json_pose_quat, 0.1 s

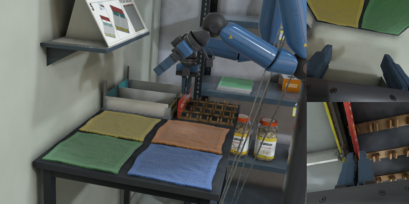R 396 -188 905, -1 1 -100, -100 -1 1, 10. L 403 250 1097, 71 0 -71, 1 100 1, 94. Base. Camera 83 1574 1395, 24 -92 -30, -96 -27 6
{"right": {"position": [0.396, -0.188, 0.905], "rotation": [0.000, -0.711, 0.704, 0.004], "gripper": 0.010}, "left": {"position": [0.403, 0.250, 1.097], "rotation": [0.384, 0.003, 0.923, 0.002], "gripper": 0.094}, "base": [0.000, 0.000, 0.000]}

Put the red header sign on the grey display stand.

{"right": {"position": [0.396, -0.188, 0.904], "gripper": 0.007}}
